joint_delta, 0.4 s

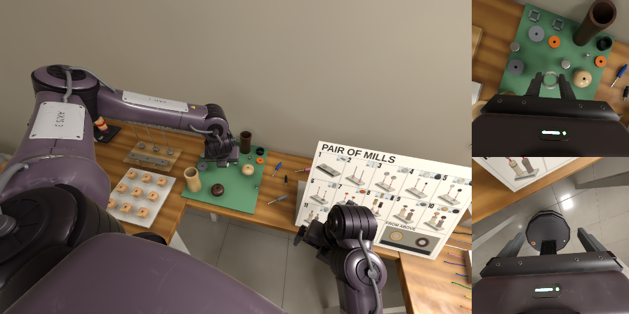R joints -2 1 -29 117 0 -115 29, 370 -57 90, 0 0 -100, 0 -100 0, 110. L joints 93 63 -117 108 -58 -32 -17, 502 349 89, 39 24 -89, 53 -85 0, 34. Torso joints 788. Base. Head 33 49. Camera 119 45 676, 55 36 -76, 55 -84 0

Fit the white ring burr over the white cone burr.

R499501499501500501501500 L566426532380440602469496 B500500500
